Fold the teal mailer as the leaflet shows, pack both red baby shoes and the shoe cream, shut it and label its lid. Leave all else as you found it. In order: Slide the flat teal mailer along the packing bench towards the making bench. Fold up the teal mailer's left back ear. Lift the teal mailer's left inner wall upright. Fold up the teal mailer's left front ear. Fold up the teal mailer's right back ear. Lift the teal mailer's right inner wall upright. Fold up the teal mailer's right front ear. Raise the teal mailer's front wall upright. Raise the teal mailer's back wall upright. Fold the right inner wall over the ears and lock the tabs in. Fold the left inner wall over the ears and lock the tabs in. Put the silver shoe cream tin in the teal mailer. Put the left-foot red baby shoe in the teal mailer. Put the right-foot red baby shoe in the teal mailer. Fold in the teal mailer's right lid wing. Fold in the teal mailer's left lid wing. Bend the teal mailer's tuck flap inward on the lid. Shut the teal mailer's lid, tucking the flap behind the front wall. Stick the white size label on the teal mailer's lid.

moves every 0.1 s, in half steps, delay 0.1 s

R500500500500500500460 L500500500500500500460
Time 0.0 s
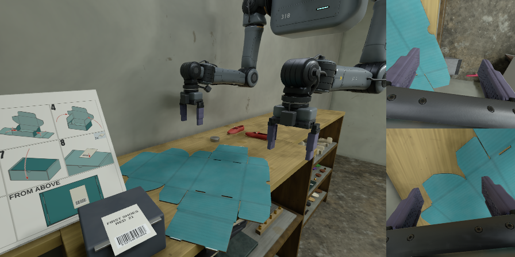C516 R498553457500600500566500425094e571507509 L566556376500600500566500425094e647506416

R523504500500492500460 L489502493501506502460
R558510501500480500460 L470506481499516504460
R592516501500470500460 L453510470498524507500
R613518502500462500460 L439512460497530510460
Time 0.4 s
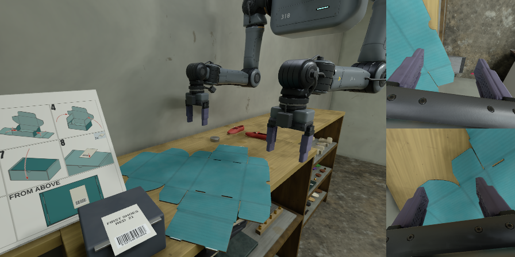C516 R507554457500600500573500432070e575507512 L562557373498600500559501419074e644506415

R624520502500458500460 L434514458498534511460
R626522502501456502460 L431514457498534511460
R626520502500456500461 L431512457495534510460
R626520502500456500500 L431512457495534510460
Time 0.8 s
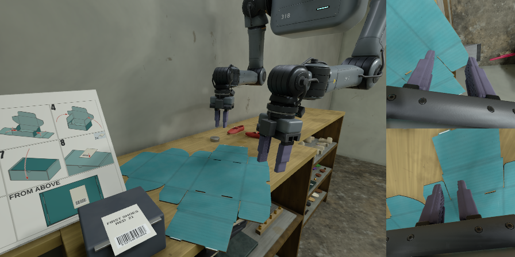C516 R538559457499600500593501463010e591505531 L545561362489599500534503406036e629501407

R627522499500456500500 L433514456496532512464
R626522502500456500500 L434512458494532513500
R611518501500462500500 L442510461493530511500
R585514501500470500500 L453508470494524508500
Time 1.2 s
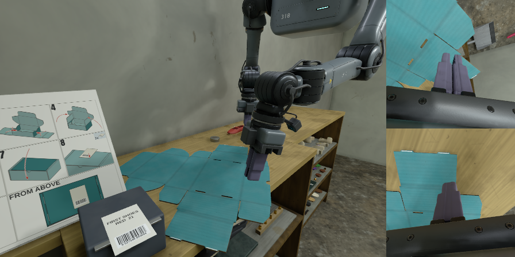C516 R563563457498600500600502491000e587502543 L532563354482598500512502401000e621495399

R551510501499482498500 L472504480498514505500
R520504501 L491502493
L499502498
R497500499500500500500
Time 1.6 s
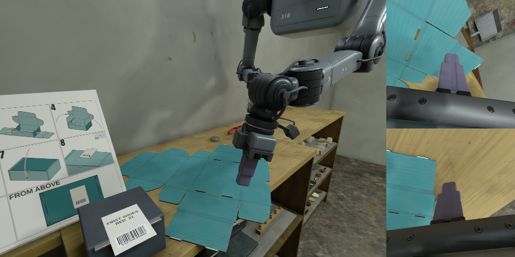C516 R572565458499600500600502503000e581501547 L527564351479598500503501400000e615489393

hold
hold
R500500500
B501501499
B505505490
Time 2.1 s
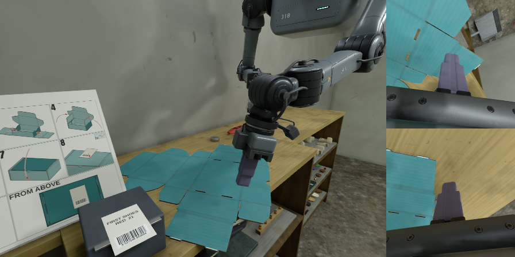C516 R572565458498600500600502503000e581501547 L527564351479598500503500400000e615489393

B511512475
B519520459
B525527446
B529531437
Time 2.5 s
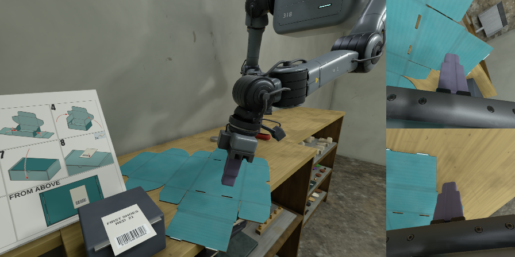C516 R570565453498600500600502491000e589501541 L513564352479598502491500400000e605489384

B531532434
B531531435
B528528442
B522523452
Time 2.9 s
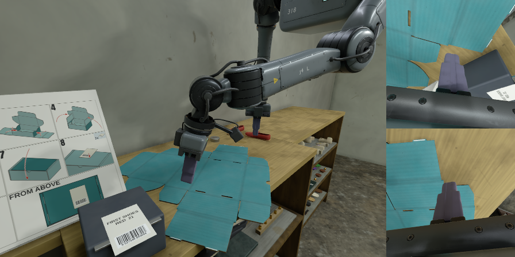C516 R565565445498600500596502472000e601501528 L489564357480598506472500404000e585489371

B515516465
B508509481
hold
hold
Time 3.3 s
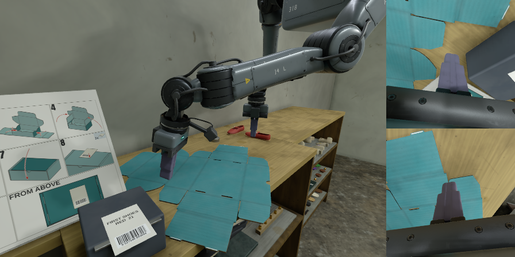C516 R563565443498600500594502465000e605501522 L481564361481598508465500406000e578489367

hold
hold
hold
hold
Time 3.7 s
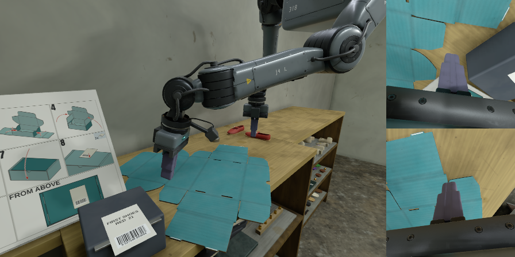C516 R563565443498600500594502465000e605501523 L481564361480598508466500406000e579489368

R500502500 L500502500
R500510500e500510500 L500510500e500510500
R500526500e500526500 L500526500e500526500
R500538500e500538500 L500538500e500538500
R500538500e500542500 L500538500e500542500
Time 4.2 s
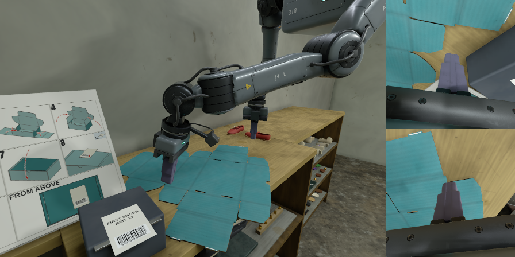C516 R563569443498600500594502465000e605504523 L481569361480598508466500406000e578492368

R500532500e500536500 L500530500e501536501
R500518500e501520499 L500518500e501520501
R500504500
hold
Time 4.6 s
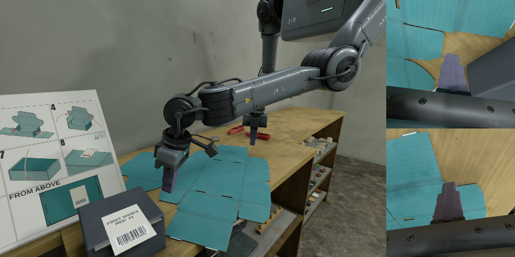C516 R563575443498600500594502465000e605511523 L481574361480598508466500406000e579499368

hold
hold
R503544495 L506544498
R506584489 L509582495
R505570493 L506570495
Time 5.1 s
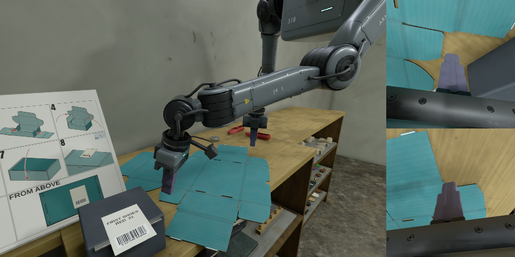C516 R563581442498600501594502465000e601511522 L482581361481598508466501406000e576497367

R500534497 L500534497
R500512500 L500514500
R500510500
hold
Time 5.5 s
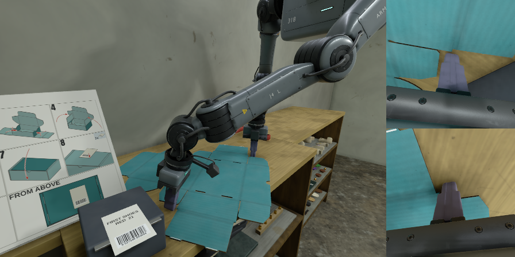C516 R564587442498600501594502465000e600512522 L482587360481598508466500406000e573494366

hold
R492504497 L510506505
R488500495 L518502508
R490500504 L529500514
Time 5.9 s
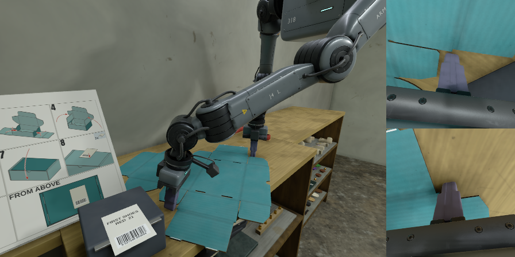C516 R563587441499600501594501465000e600512521 L483587360480598507466500406000e577497367

R507500520501498501500 L533500519501496499500
R522500540500494500500 L544502528501494499500
R531500553499492501500 L557502537501494499500
R535500557499492501500 L566504541501492499500
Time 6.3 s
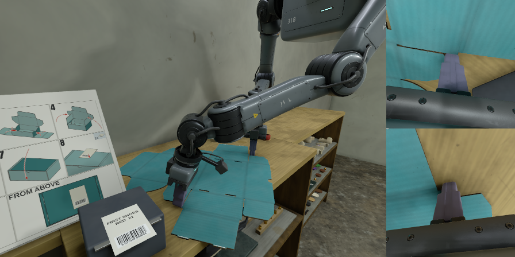C516 R564587445499600501594501467000e602510525 L489586363480598507468500405000e585504369

R534500556500492500500 L563502541500492500500
R534500556500492500500 L561502539501492499500
R534500553500492500500 L560502538501492499500
R525500540500494500500 L546502531501494499500
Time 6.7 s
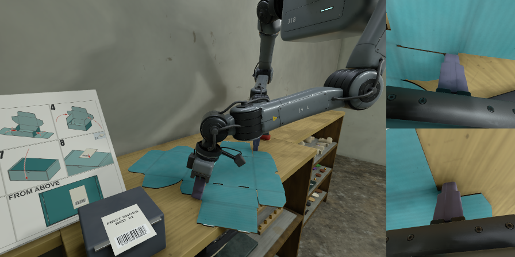C516 R573587460499600500597501474000e603501541 L504586372479598506475500403000e605513375

R516498524500496500500 L527500519
R511492512 L508492506
R508482506500500500540 L496484498500498497500
R499462499499510501540 L493472495500492497500
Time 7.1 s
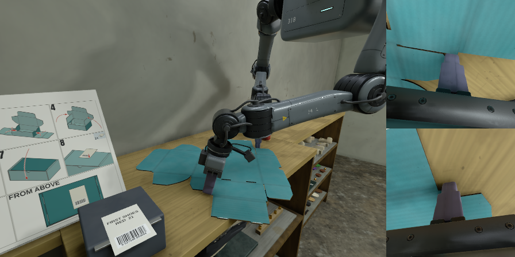C516 R577586465499600500597501477000e602498546 L509585376480598505477501403000e608514376

R483446483499520501540 L496464493500488497500
R452460455499528501540 L501466477502482496500
R421484426499532501540 L501472456502476496500
R406492415497534503540 L499480442500476494500
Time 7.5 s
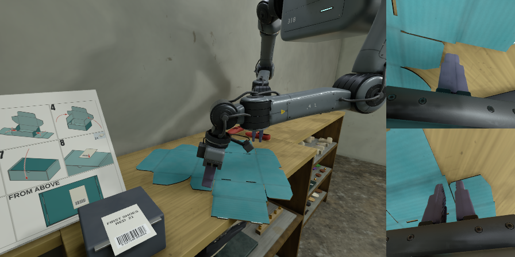C516 R572578461498600499593502464026e608500541 L508579373482598504486502401000e608514377

R406494418498534504540 L498490438500476494500
R408494421500532503535 L499498439500478494500
R408494418497532503500 L499498436500478494500
R410494417496532501500 L501496435499478496500
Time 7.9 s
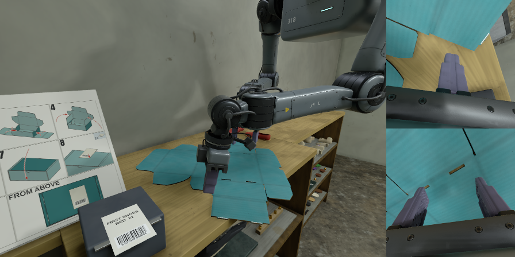C516 R551576442496600499581503441084e603513517 L508576360485599502504502400000e605513374

R408494418497532503500 L499496436499478496500
R408494418497532503500 L499498436499478496500
R407494419496532501500 L498496438500478497500
R408494418496532501500 L501496438500478497500
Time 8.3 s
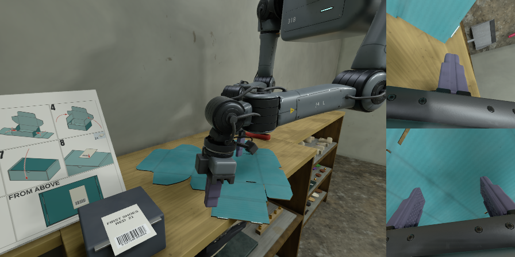C516 R531575423494600498563502423090e589517497 L508576346488599499522502402000e601512370

R412494423497532503500 L499496439499478496500
R427494436497526503500 L500498449499482496500
R448496453497518503500 L501498465500488497500
R473498476499510501500 L502500482
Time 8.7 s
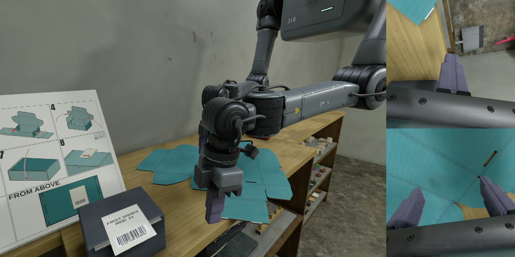C516 R510574405492600497542500409090e572513475 L508575332492600497538501407000e597509364

L500500494500498500500
L501502501
hold
hold
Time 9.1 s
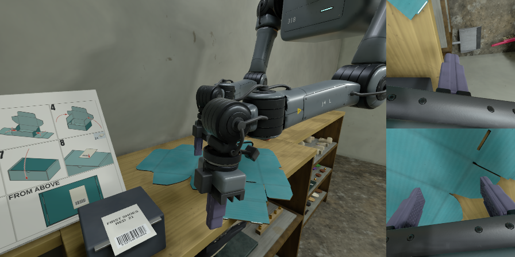C516 R508573403492600497539500408090e571513474 L508575330492600497540501408000e596509364

hold
B499501497
B495505489
B491511476
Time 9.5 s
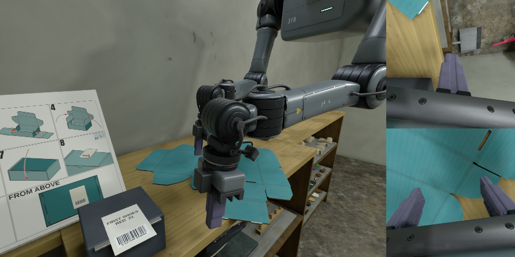C516 R508573405492600497538500408090e572513475 L507575331492600498538501408000e596509364

B487518463
B483523452
B479528443
B477531436
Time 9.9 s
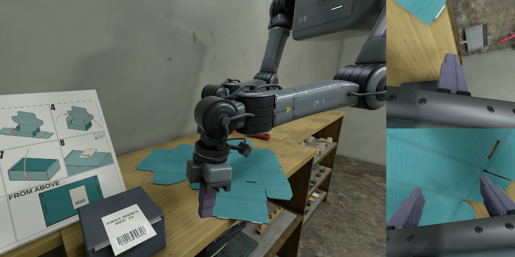C516 R515573414492600498525500403090e588513474 L503575341492600499525501403000e596509361

B476534431
B475536427
B474537426
B475536428
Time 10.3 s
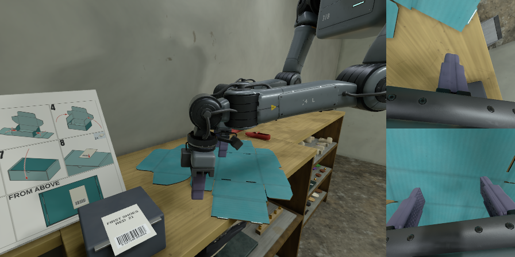C516 R525573424491600499505500400090e606513470 L500575355492600500505501400000e595509357

B476533431
B478530437
B481527445
B484522454
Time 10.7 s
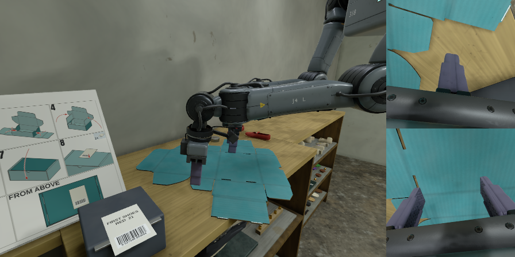C516 R539573433491600501485500401090e627513461 L500575371492600502485501401000e593509353

B488516465
B491510478
B496504490
hold
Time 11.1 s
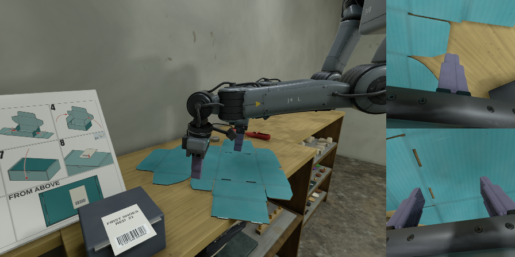C516 R545573436491600502475500403090e638513455 L501575378492600503475501403000e591509351

hold
hold
hold
hold
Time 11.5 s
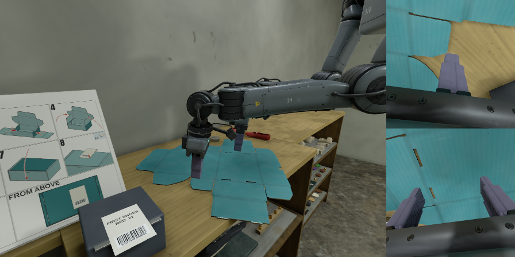C516 R545573436492600502475500403090e638513455 L500575378492600503475501403000e591509351

hold
R502544488500498500500 L507542485500498500500
R504582478500496500500 L514578472500496500500
R510572481 L515564476
R509544496 L505530495
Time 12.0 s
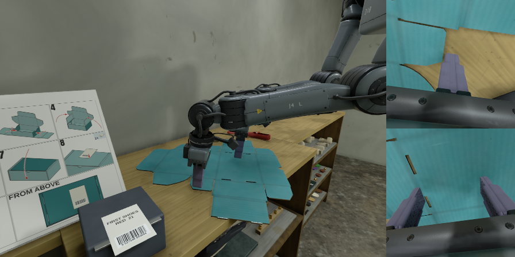C516 R546583434492600502477500403090e637512453 L502584375492600503477501403000e592509350

R506522503 L500510510
L501504515
L503502519
L504502521
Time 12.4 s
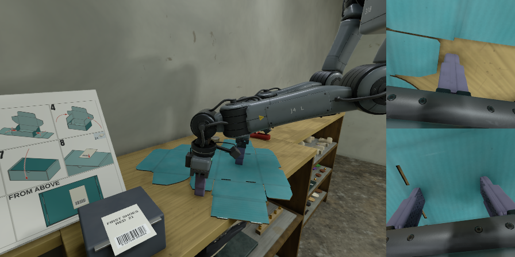C516 R546586433492600502477500403090e637512453 L503587375492600502477500403000e591509350

L506496513
L505488507
L503478507502500502500
L504470511501500504500
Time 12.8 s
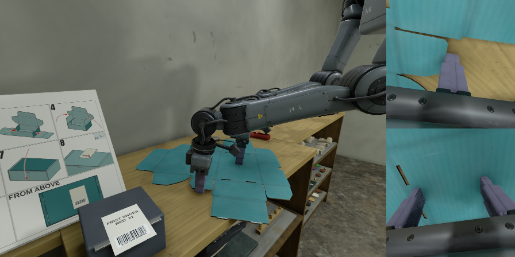C516 R546586433492600502477500403090e637512452 L503585377492600502477500403000e593510351

L507464518503500507500
L509460526504500509500
L513462537503500507500
L515470548503500507500
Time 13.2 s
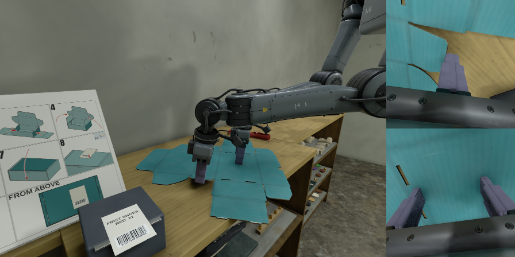C516 R546586433492600502477500403090e637512452 L503578380486599503478500403000e596511350

L519482561
L523494570
L518506567
L513518558501500496500
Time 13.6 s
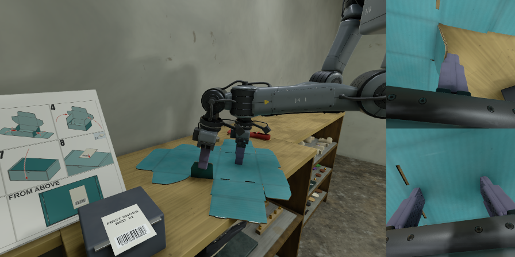C516 R546586433492600502476500403090e637512452 L507573394483598504478500403000e598511354

L513534549500500492500
L511544539498500489500
L510546524498500491500
L508540514499500494500
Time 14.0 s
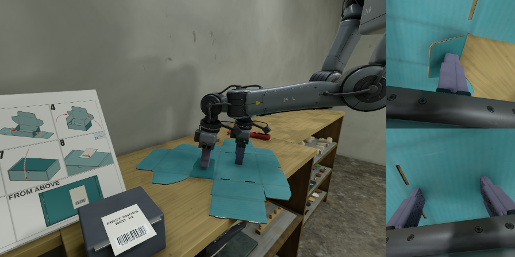C516 R546586433492600502476500403090e637512452 L509580403489599503478501403000e594509359

L506526503499500496500
L501508496
L499476485501500504500
L495446471502500511500
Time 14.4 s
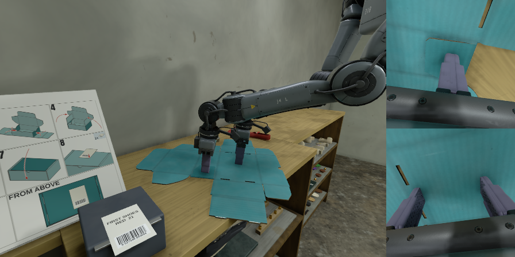C516 R546586433492600502476500403090e637512452 L509585405492600503478501403000e591507362

L490438447504500513500
L486446434504500513500
L491468451
L499490484500500502500e500502480
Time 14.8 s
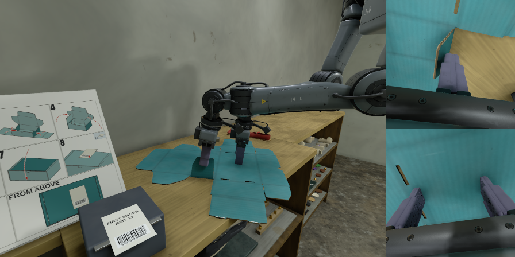C516 R546586433492600502476500403090e637512452 L507573395483598505478501403000e598511353

Le492500480
L501502496500500500540
L519508465501500496540e516508483
L542516416504500491540e548516475
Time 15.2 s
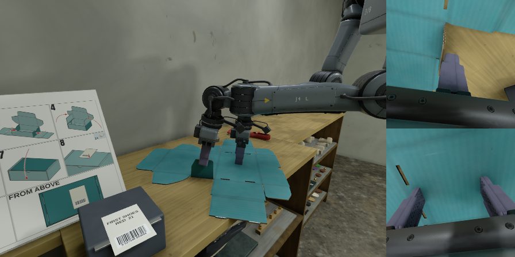C516 R546586433492600502476500403090e637512452 L507572392482598505478501403000e599512349

L554524386504500489540e565520482
L559526385505502487540
L559524385505502487538
L557524383503500486500
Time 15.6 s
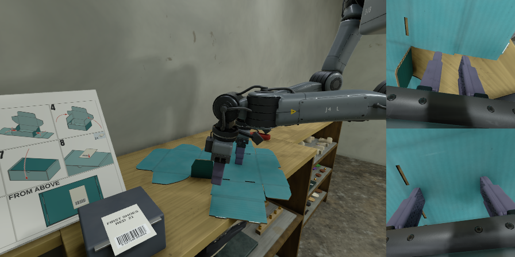C516 R546586433491600502476500403090e637512452 L517576371490599508477506403036e610516346

L544532411502500490500
L525542452501500494500
L511538484
L504526499
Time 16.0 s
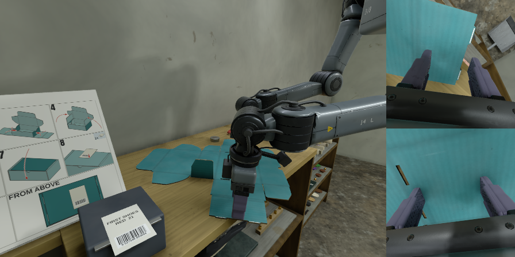C516 R546586433491600502476500403090e637512452 L526584352497599511478510403060e616517346

L502514509
L506504513
L506500513
L504500511
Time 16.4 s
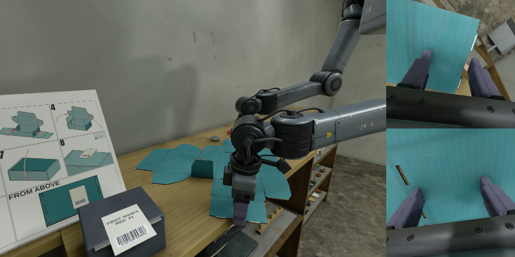C516 R546586433491600502476500403090e637512452 L527586354497599510478509403060e617517345

L503494507
L503482505502500502500
L504462511506500509500
L506440522515498515500
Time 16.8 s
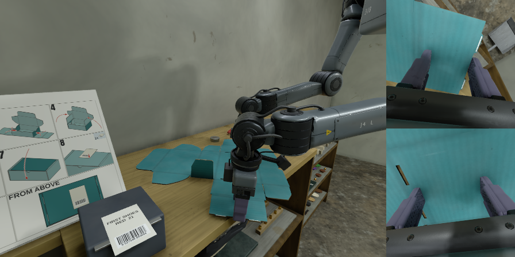C516 R546586433492600502476500403090e637512453 L527583355495599511478510403061e619517347

L509432538516498521500
L514438554512496525500
L508462524506498513500
L497492475501502494500
